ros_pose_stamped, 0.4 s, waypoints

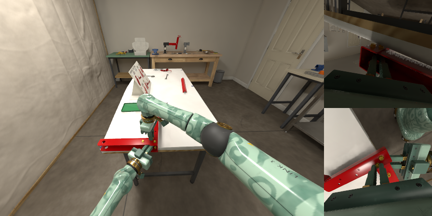R 559 56 79, -2 -3 -100, -96 28 1, 10. L 545 57 42, 87 -49 0, 49 87 -4, 10. Base. Head 0 35. Camera 178 0 533, 82 0 -57, 0 -100 0
right_pose: {position: {x: 0.5587, y: 0.0564, z: 0.0790}, orientation: {x: 0.601, y: -0.799, z: 0.005, w: 0.019}}
right_gripper: {position: 0.0098}
left_pose: {position: {x: 0.5455, y: 0.0567, z: 0.0417}, orientation: {x: 0.165, y: 0.687, z: -0.193, w: 0.681}}
left_gripper: {position: 0.0099}
base: {forward: 0.0000, left: 0.0000, turn_left: 0.000}
head: {pan: 0.001, tilt: 0.612}

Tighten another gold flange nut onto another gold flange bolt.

right_pose: {position: {x: 0.5622, y: 0.0536, z: 0.0794}, orientation: {x: 0.198, y: -0.980, z: 0.012, w: 0.013}}
right_gripper: {position: 0.0000}
left_pose: {position: {x: 0.5456, y: 0.0567, z: 0.0420}, orientation: {x: 0.165, y: 0.687, z: -0.194, w: 0.681}}
left_gripper: {position: 0.0000}
base: {forward: 0.0001, left: 0.0000, turn_left: 0.000}
